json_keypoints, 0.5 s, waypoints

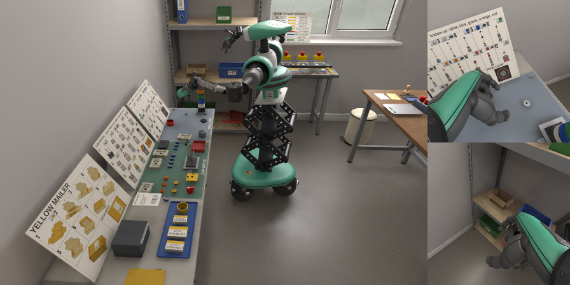R 480 -401 322, 30 24 -92, 62 -78 0, 43, tips 15 7 124, 15 86 125, 6 44 74, -10 40 66, -21 39 60. L 533 308 157, 11 -37 -92, -95 -32 1, 33, tips 15 -14 124, 15 -80 126, 7 -44 74, -10 -41 65, -22 -39 59. Base. Camera -273 1862 942, 30 -78 -55, -94 -35 -1
{"right": {"points": [443.6, -429.8, 432.1, 460.5, -376.2, 321.6, 499.5, -425.1, 321.5], "thumb": [15.4, 7.3, 124.4], "index": [14.9, 85.9, 125.5], "middle": [6.4, 43.8, 73.9], "ring": [-10.1, 40.0, 66.2], "little": [-21.1, 38.9, 59.7]}, "left": {"points": [519.6, 351.9, 267.4, 508.3, 299.1, 157.0, 558.2, 316.0, 156.4], "thumb": [14.8, -14.0, 124.2], "index": [14.9, -79.8, 125.5], "middle": [6.6, -43.7, 74.4], "ring": [-10.4, -40.6, 65.4], "little": [-21.8, -39.0, 59.3]}, "base": [0.0, 0.0, 0.000]}

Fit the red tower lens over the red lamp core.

{"right": {"points": [443.8, -429.8, 431.9, 460.9, -376.3, 321.4, 499.6, -425.1, 321.3], "thumb": [15.4, 7.2, 124.4], "index": [14.9, 85.5, 125.5], "middle": [6.4, 43.8, 73.5], "ring": [-10.2, 39.9, 66.1], "little": [-21.5, 38.8, 59.7]}, "left": {"points": [549.6, 433.3, 179.5, 570.7, 381.5, 69.1, 605.4, 430.8, 69.1], "thumb": [14.6, -7.9, 124.2], "index": [15.0, -86.2, 125.5], "middle": [6.6, -43.8, 73.8], "ring": [-10.4, -41.2, 65.2], "little": [-21.5, -39.0, 59.2]}}
